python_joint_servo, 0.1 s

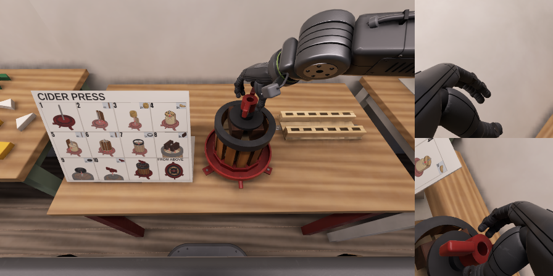R joints 124 50 -114 128 77 -53 50, 458 -102 275, 5 -2 -100, 83 55 3, 49, tips 12 8 104, 21 70 105, 5 70 105, -9 35 50, -18 33 45. L joints 108 105 -81 114 118 -43 -20, 447 406 420, 56 -26 -79, -71 33 -62, 36, tips 12 -15 105, 19 -63 106, 6 -63 106, -8 -34 56, -18 -33 50. Torso joints 681. Base. Head 0 54. Camera 125 1 581, 58 0 -81, 0 -100 0
right.servo_j([2.156, 0.877, -1.984, 2.233, 1.352, -0.927, 0.879])
right.gripper.move(0.049)
right.move_thumb(0.012, 0.008, 0.104)
right.move_index(0.021, 0.070, 0.105)
right.move_middle(0.005, 0.070, 0.105)
right.move_ring(-0.009, 0.035, 0.050)
right.move_little(-0.018, 0.033, 0.045)
left.servo_j([1.877, 1.826, -1.409, 1.988, 2.060, -0.752, -0.341])
left.gripper.move(0.036)
left.move_thumb(0.012, -0.015, 0.105)
left.move_index(0.019, -0.063, 0.106)
left.move_middle(0.006, -0.063, 0.106)
left.move_ring(-0.008, -0.034, 0.056)
left.move_little(-0.018, -0.033, 0.050)
torso.move(0.681)
base.move(0.000, 0.000, 0.000)
head.move(-0.002, 0.950)

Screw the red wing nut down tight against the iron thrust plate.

right.servo_j([2.159, 0.877, -1.982, 2.231, 1.359, -0.929, 0.874])
right.gripper.move(0.051)
right.move_thumb(0.013, 0.008, 0.104)
right.move_index(0.020, 0.071, 0.105)
right.move_middle(0.005, 0.071, 0.105)
right.move_ring(-0.009, 0.033, 0.053)
right.move_little(-0.018, 0.034, 0.047)
left.move_ring(-0.008, -0.034, 0.055)
